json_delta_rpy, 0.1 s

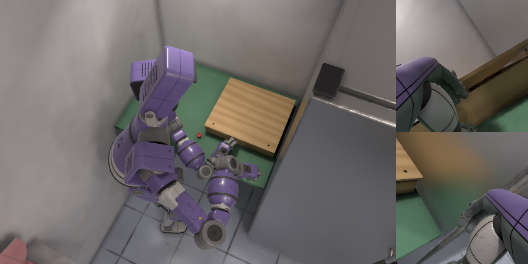R 406 -127 179, 1 0 -100, 100 6 1, 55, tips 14 11 124, 24 82 125, 6 82 125, -10 40 66. L 370 90 43, 51 57 -64, -39 -52 -76, 40, tips 15 -19 124, 24 -74 125, 7 -73 125, -10 -41 66. Base. Camera 187 -711 1687, 1 48 -88, 100 -5 -2

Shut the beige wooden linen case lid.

{"left": {"position": {"x": -0.5, "y": -0.7, "z": -0.5}, "grip": 0.43}}
